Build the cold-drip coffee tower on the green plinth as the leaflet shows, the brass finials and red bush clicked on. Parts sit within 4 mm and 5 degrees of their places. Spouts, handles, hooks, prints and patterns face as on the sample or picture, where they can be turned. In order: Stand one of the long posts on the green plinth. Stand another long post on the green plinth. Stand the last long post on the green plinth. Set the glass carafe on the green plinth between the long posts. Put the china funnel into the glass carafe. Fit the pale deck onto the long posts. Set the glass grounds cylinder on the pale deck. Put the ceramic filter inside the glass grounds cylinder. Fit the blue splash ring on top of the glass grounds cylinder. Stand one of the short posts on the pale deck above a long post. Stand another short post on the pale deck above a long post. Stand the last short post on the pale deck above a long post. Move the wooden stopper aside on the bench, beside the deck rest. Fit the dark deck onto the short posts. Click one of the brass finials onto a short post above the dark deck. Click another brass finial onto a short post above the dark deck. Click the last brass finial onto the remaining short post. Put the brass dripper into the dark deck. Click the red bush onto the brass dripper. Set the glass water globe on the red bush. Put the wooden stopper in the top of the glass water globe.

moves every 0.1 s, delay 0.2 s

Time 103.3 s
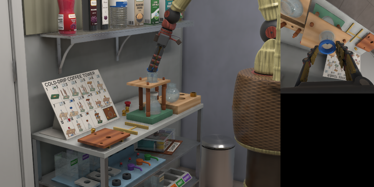C514 R513596783466594502493500400058e601454746

R501505500
R501506500
R501506500
hold
hold
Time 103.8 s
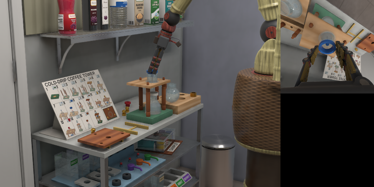C514 R513599782466594502494500400058e600455747

hold
R502499501500500500519
hold
hold
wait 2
R501498500
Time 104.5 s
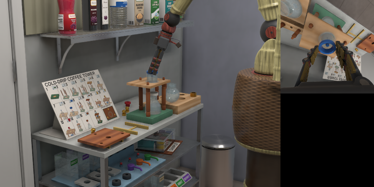C514 R513600783466594503493500400060e599456747

hold
hold
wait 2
R504493500
R506486501
R509480509500500501500
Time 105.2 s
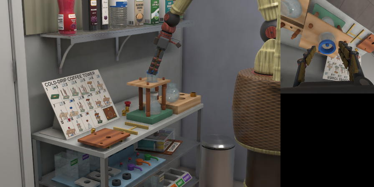C514 R513600782466594503493500400077e599456747

R511480519500499501500
R510486535500498502500
R509496547500497502462
R508509552500497502500
R506518551500496501500
